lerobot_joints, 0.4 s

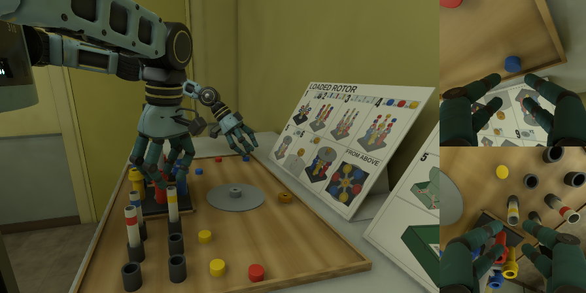R joints 94 56 -103 110 -83 78 13, 432 -202 126, -8 11 -99, -78 -62 0, 24, tips 19 -20 131, 19 20 131, -19 20 131, -19 -20 131. L joints 81 24 -109 51 -69 28 70, 706 136 54, 51 -38 -77, 60 80 0, 29, tips 19 22 131, 19 -23 131, -19 -22 131, -19 22 131. Torso joints 704. Base. Camera 449 -638 301, 19 94 -28, 98 -21 -3
{"right_j1.pos": 94.5, "right_j2.pos": 56.1, "right_j3.pos": -103.4, "right_j4.pos": 109.8, "right_j5.pos": -83.4, "right_j6.pos": 78.1, "right_j7.pos": 13.5, "right_grip.pos": 21, "right_thumb_x.pos": 18.6, "right_thumb_y.pos": -20.0, "right_thumb_z.pos": 130.8, "right_index_x.pos": 18.6, "right_index_y.pos": 20.1, "right_index_z.pos": 131.3, "right_middle_x.pos": -18.6, "right_middle_y.pos": 20.0, "right_middle_z.pos": 131.2, "right_ring_x.pos": -18.6, "right_ring_y.pos": -19.8, "right_ring_z.pos": 131.0, "left_j1.pos": 80.7, "left_j2.pos": 24.0, "left_j3.pos": -108.9, "left_j4.pos": 51.1, "left_j5.pos": -68.8, "left_j6.pos": 28.0, "left_j7.pos": 70.3, "left_grip.pos": 26, "left_thumb_x.pos": 18.7, "left_thumb_y.pos": 22.3, "left_thumb_z.pos": 131.1, "left_index_x.pos": 18.6, "left_index_y.pos": -22.9, "left_index_z.pos": 131.3, "left_middle_x.pos": -18.6, "left_middle_y.pos": -22.1, "left_middle_z.pos": 130.9, "left_ring_x.pos": -18.6, "left_ring_y.pos": 21.9, "left_ring_z.pos": 131.0, "t1.pos": 703.6, "forward.pos": 0.0, "left.pos": 0.0, "turn_left.pos": 0.0}

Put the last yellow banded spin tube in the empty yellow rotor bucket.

{"right_j1.pos": 92.2, "right_j2.pos": 55.6, "right_j3.pos": -104.5, "right_j4.pos": 109.2, "right_j5.pos": -85.6, "right_j6.pos": 75.7, "right_j7.pos": 13.2, "right_grip.pos": 20, "right_thumb_x.pos": 18.6, "right_thumb_y.pos": -18.0, "right_thumb_z.pos": 130.8, "right_index_x.pos": 18.6, "right_index_y.pos": 17.0, "right_index_z.pos": 131.4, "right_middle_x.pos": -18.6, "right_middle_y.pos": 17.4, "right_middle_z.pos": 131.2, "right_ring_x.pos": -18.6, "right_ring_y.pos": -17.3, "right_ring_z.pos": 131.1, "left_j1.pos": 80.7, "left_j2.pos": 24.0, "left_j3.pos": -108.9, "left_j4.pos": 51.1, "left_j5.pos": -68.8, "left_j6.pos": 28.0, "left_j7.pos": 70.3, "left_grip.pos": 26, "left_thumb_x.pos": 18.6, "left_thumb_y.pos": 22.3, "left_thumb_z.pos": 131.1, "left_index_x.pos": 18.6, "left_index_y.pos": -22.7, "left_index_z.pos": 131.6, "left_middle_x.pos": -18.6, "left_middle_y.pos": -22.0, "left_middle_z.pos": 130.5, "left_ring_x.pos": -18.6, "left_ring_y.pos": 21.8, "left_ring_z.pos": 130.8, "t1.pos": 703.6, "forward.pos": 0.0, "left.pos": 0.0, "turn_left.pos": 0.0}
